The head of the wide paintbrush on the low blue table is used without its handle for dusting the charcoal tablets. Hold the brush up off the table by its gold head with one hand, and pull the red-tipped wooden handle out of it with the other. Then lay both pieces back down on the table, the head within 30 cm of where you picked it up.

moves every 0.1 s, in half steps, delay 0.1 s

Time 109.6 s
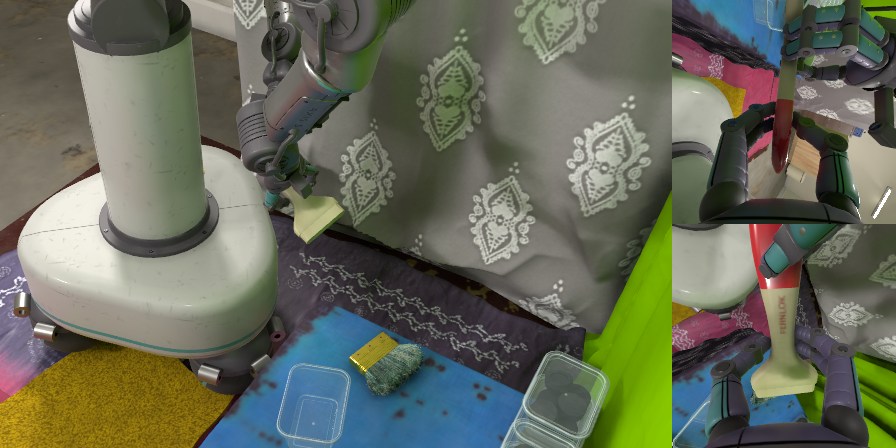C542 R492645432515585550568455557017t500485595i508513596m492514596e505561394 L482642441485550415490414451007t500509595i508491596m492491596e475600527

Rm500492498
Rt500509497i500493498m500491497
Rt500510497
hold
Rm500490497 Lt500478486i500521487m500521488
Rt500511496i500492498 Lt500492497i500508497m500508497
Lt500501500i500500501m500500501
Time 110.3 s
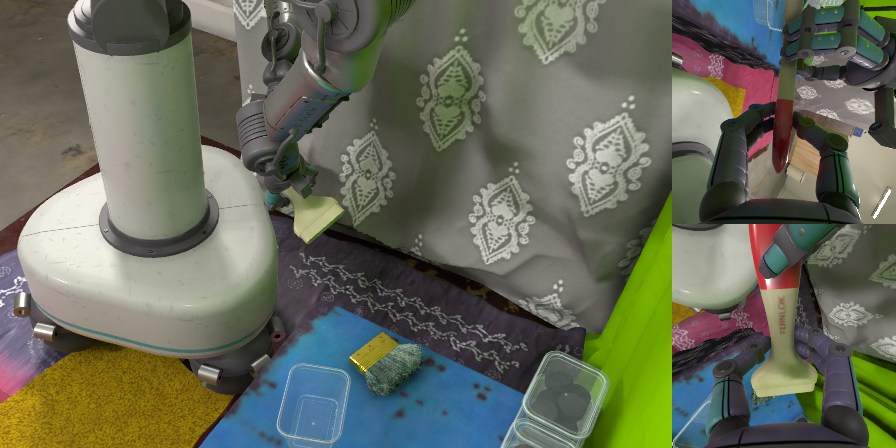C542 R492645432515585550568455557016t500485595i508512596m492513596e505560394 L482642441485550415490414451008t500510595i508491596m492491596e475600527

Li500499500m500499500
hold
Lt500500499i500499499m500499499
Lt500502499i500497499m500497499
Lt500507500i500493500m500493500
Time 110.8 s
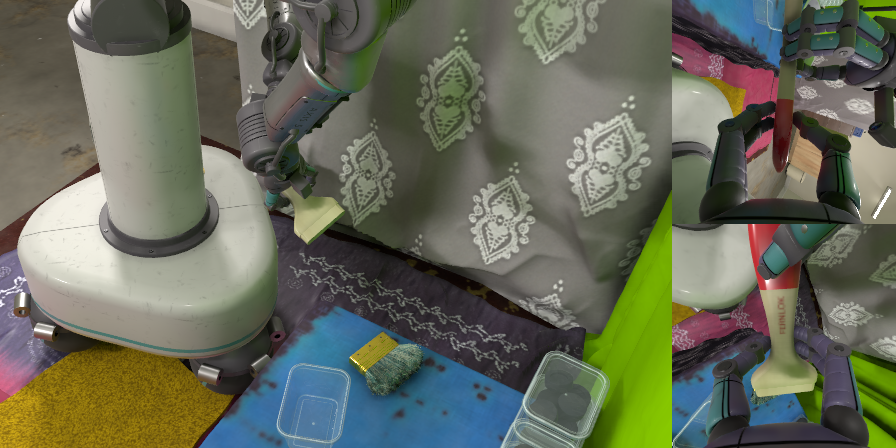C542 R492645432515585550568455557016t500485595i508512596m492513596e505560394 L482642441485550415490414451012t500512595i508488597m492488596e475600527

Lt500508500i500492500m500492500
Lt500506501i500494501m500494501
Li500497500
hold
L501502503
R499508491 L503494511
